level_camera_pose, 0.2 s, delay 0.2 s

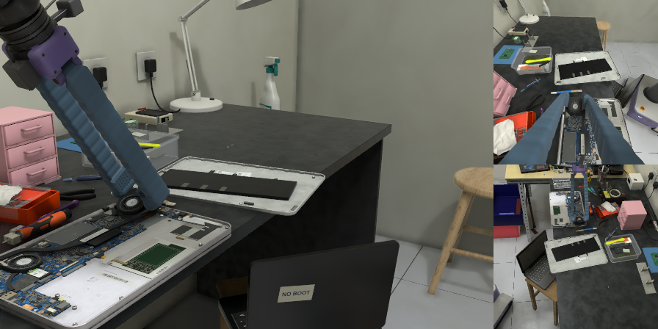R -180 308 844, 28 82 49, 82 6 -57, 48. Camera 363, 0 30 95, 100 0 0
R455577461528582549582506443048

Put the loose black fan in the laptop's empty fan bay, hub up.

R455578461528582549582506443053
